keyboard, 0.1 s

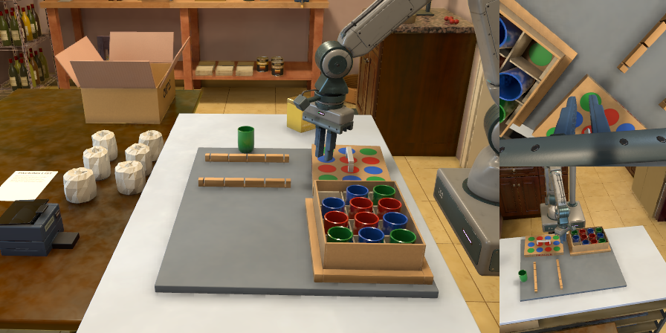R 172 501 1114, -3 100 3, -68 -4 74, 17. Base. Camera 632, 0 43 90, 100 0 0

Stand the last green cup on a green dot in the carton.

> a13 w19
